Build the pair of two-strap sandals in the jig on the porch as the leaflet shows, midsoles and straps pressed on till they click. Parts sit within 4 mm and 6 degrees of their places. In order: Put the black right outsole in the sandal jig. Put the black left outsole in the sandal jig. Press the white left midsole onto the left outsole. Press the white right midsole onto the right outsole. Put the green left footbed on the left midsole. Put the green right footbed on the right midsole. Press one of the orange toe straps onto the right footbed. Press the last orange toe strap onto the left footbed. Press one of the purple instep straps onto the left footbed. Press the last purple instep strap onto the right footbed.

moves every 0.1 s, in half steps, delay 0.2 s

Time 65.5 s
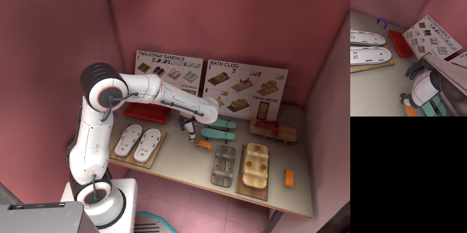C543 R517706440499600501474499597061t521525677i533608678m509607678r486557594l469556584e459584367

R578506520501536496500
R580508520501538496500
R580508522501538496500
R580512522501536496500
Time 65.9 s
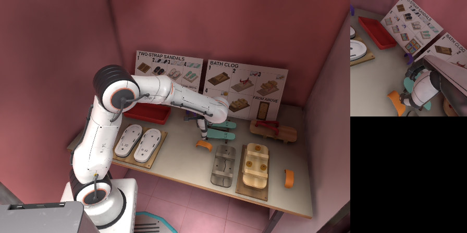C543 R532707444499600501499499600061t521525677i533608678m509607678r486557594l469556584e463587368

R570518518501532496500
R555524514501526496500
R533528511501516496500
R511528506501506496500
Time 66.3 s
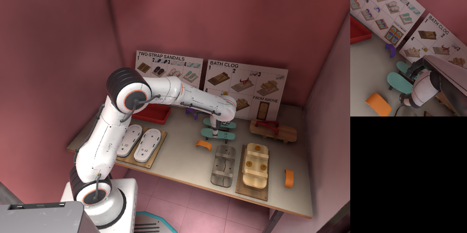C543 R551710449499600501528500596061t521525677i533608678m509607678r486557594l469556584e472592373

R502518502
hold
hold
hold
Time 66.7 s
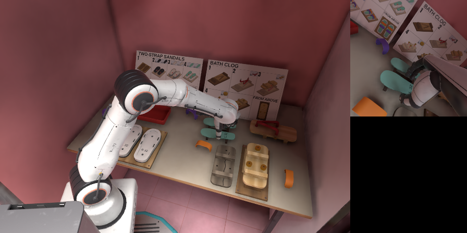C543 R554715450500600501533499594061t521525677i533608678m509607678r486557594l469556584e473594374

R498502500
hold
R496502501
hold
hold
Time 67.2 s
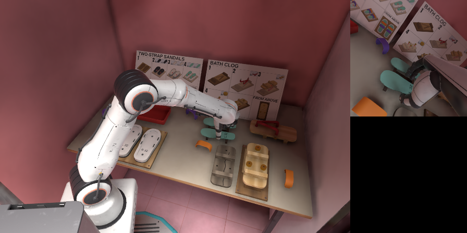C543 R554715450501600501533499594061t521525677i533608678m509607678r486557594l469556584e473594374

hold
R500510500
R500518498
R500522498
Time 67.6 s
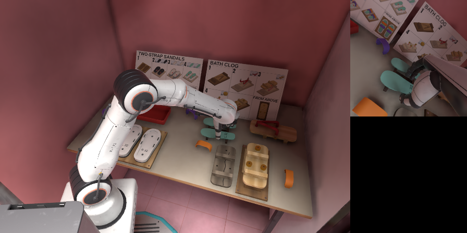C543 R554715450501600501533499595061t521525677i533608678m509607678r486557594l469556584e473594374

R500520500
R498516500
R498512500
hold
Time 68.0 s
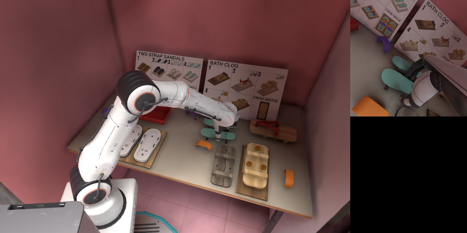C543 R554719450501600501533499595061t521525677i533608678m509607678r486557594l469556584e475595375

hold
hold
R498502500
Rt500503500i500496500m500498500
Rt500509500i500491500m500492500
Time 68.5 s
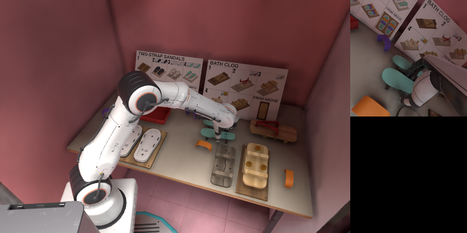C543 R554720450501600501533499594061t521525677i533608678m509607678r486557594l469556584e475595375

Rt500512500i500487500m500488500
Rt500511500i500487499m500488500
Rt500501499i500498499m500501499
Rt501506499i500499499m500501499r500500498l501500499
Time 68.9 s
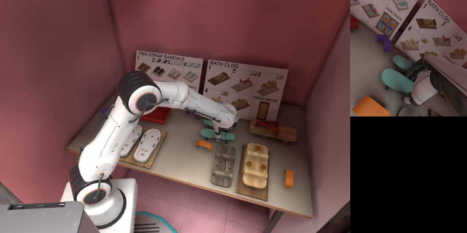C543 R554720450501600501533499594049t521529677i534599679m509599679r486557594l469556584e475595375

Rt501512498i499498499m500500499r500500496l501501496
Rt501512498i499495499m500497499r500500496
Rt501511498i499493499m500495499r500500496l501501496
Ri499492499m500494499r500500496l501501497
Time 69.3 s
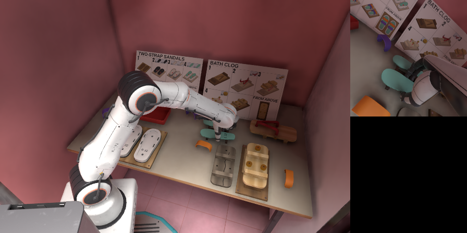C543 R554720450501600501533499595049t521531677i534601678m509602678r486557590l470557581e475595375

Rr500500496l501501497
Rt501511498r500501496l500501497
Rr500501496l500501497
R500500500
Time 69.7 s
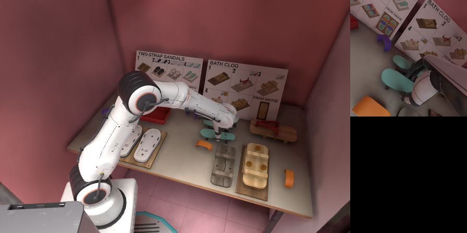C543 R554720450501600501533499595048t521531677i533600679m509600678r486557586l470558577e475595375

R500492500r500501496l500501497
R498482500
R494462499500502498500
R484448498500506500500r499502498l500500499
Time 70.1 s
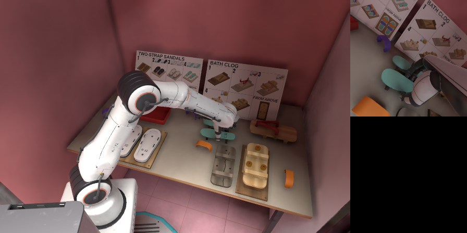C543 R554718450501600501533499595048t521531677i533600679m509600678r486558581l469559574e474595375

R458446496500518500500
R430454494500528500500
R414468493500532500500
R414482493498532500500
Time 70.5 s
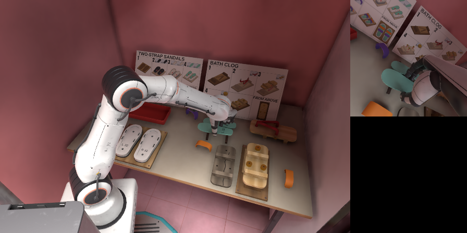C543 R545707449501600502545498590048t521531677i533600679m509600678r486560580l469559573e462586370

R428494495498526502500
R444498496498520502500
R452502495498518502500
R458502496498516502500
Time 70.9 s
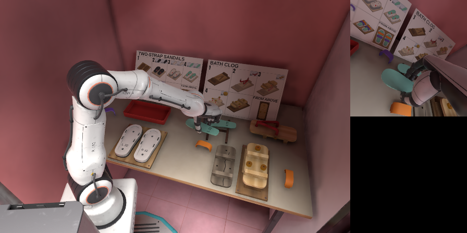C543 R529704448501600502563498578048t521531677i533600679m509600678r486560580l469559573e447580365

R464502497498512502500
R466500499500512500500
R466502499500512500500
R466502497500512502500
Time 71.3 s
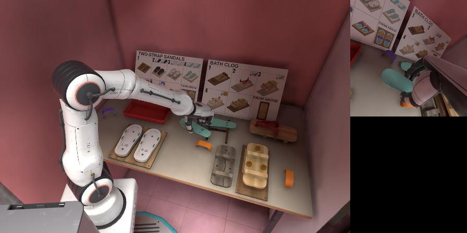C543 R522703447501600501570499571048t521531677i533600679m509600678r486560580l469559573e442579363

R466502497500514502500
R466502497498514500500
R460502498498514500500
R452504497500518502500
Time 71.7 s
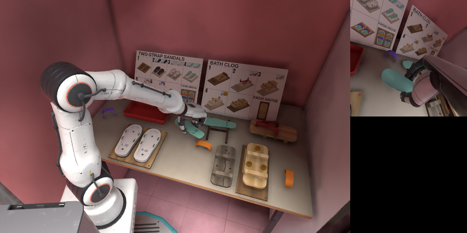C543 R514703447501600501578498563048t521531677i533600679m509600678r486560580l469559573e437578359

R444504498500522502500
R434504496498526500500
R422504495498530500500
R414506493500534502500
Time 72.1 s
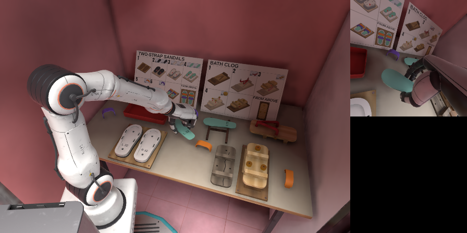C543 R501703446501600501587498549048t521531677i533600679m509600678r486560580l469559573e431577355

R410508493500534502500
R408510493498534502500t502511498r500501499
R408510493497536504500
R408510493497536506500
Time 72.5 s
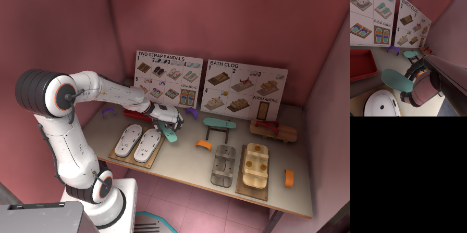C543 R484704445503600502596497528048t521531677i533600679m509600678r486560580l469559573e429577353

R408510493497534506500
R408512493497534506500
R406512494497536506500
R406514494497536506500
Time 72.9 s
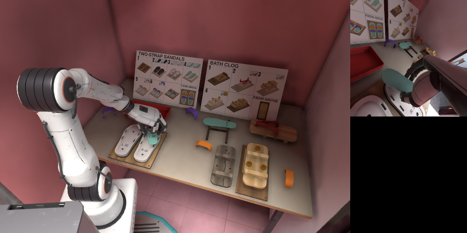C543 R462705443503600502600497497048t522531677i533600679m509600678r486561579l469559573e427577358

R406514492497536506500
R414516493497532506500
R426518495497528506500
R450520497497520506500
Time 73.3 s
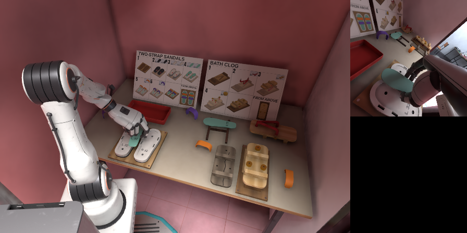C543 R444706442503600502596497473048t522531677i533600679m509600678r486561579l469559573e424578365

R468524497497512506500
R484520498
hold
hold
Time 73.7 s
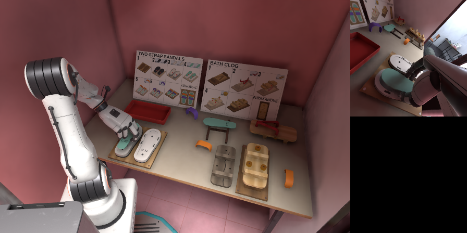C543 R434711442502600500592498461048t522531677i533600679m509600678r486561579l469559573e420581374

hold
R500506498502498500500
R501510496502496500500
R501510496
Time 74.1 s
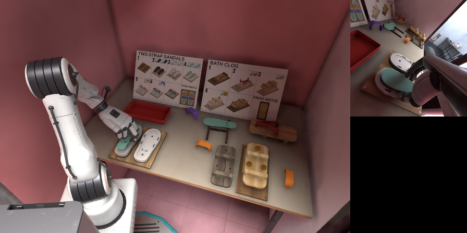C543 R434711442501600500592499461048t522531677i533600679m509600678r486561579l469559573e421581374

hold
R500504500
hold
hold
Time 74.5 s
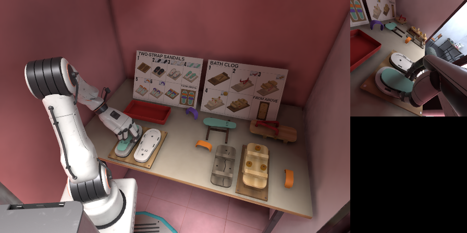C543 R434712441501600501593499463048t522531677i533600679m509600678r486561579l469559573e420580374

hold
hold
hold
R502502498t500511498i500493498
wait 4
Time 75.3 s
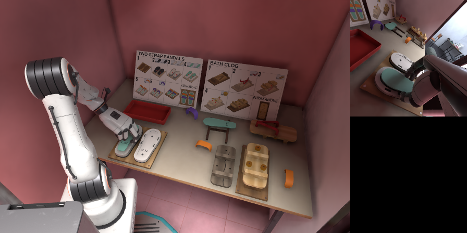C543 R434713441501600501593499463048t521530677i534600678m509600678r486561579l469559573e421580374

R502502500498502500500
hold
R500502500
hold
hold
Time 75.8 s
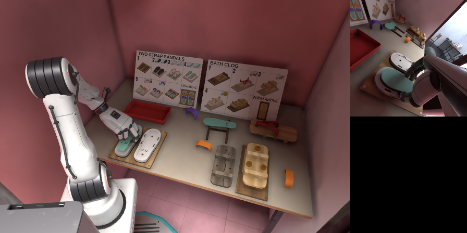C543 R434712441501600500592499462048t521530677i534600678m509600678r486561579l469559573e420581375

R500502500500500502500
R502502500498502502500
hold
hold
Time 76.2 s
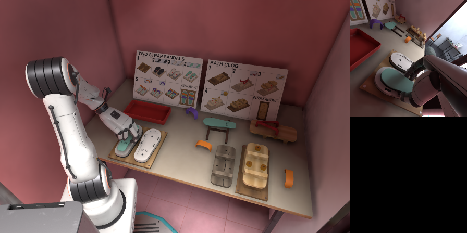C543 R434712441500600499592499461048t521530677i534600678m509600678r486561579l469559573e421581375

hold
Rt501506499i500497499m500498499
Rt501500500i500499500m500499500
Rt500499500i500501500m500501500
Rt500499500i500502500m500502500
Rt500498500i500502500m500503500
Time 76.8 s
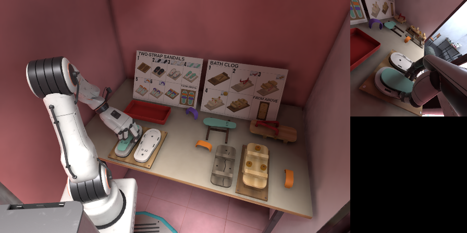C543 R435713441500600499592499461050t522529677i534601678m509600678r486561579l469559573e421581375

Rt500497500i500503500m500503500
Rt500496500i500505500m500505500r500500504l501498503
Rt500498500i499505500r500498505l501497505
Rr500497510l501497508
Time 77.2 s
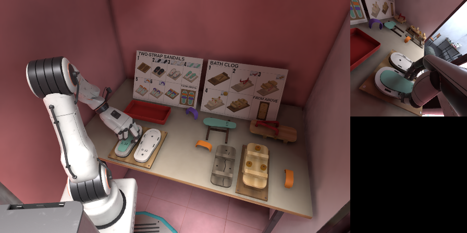C543 R435712441500600499592499461057t522526677i534605678m509605678r486561580l469559573e420581375

Rl500499505
Rr500500505
Rr500500503l501500502
Rr500500503l501499503
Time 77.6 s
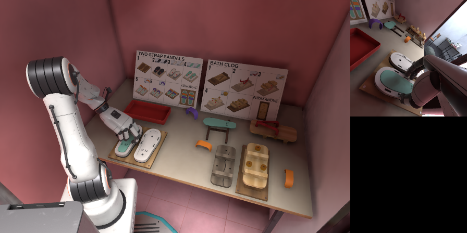C543 R435712441500600499592499461061t522525677i533608678m509607678r486558590l469556580e420581375

Rl501499503
Rr500499502l500500503
R502494500t500498500i500502500m500502500
R504482501500498500500
R519476505500492500500
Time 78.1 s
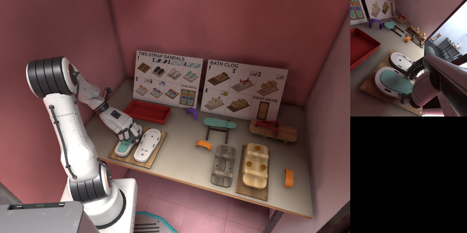C543 R435712441500600499592499461061t522525677i533608678m509607678r486557593l470555584e421581375

R545482511500482500500
R568490516500472500500
R586492519500466500500
R594494522502464498500
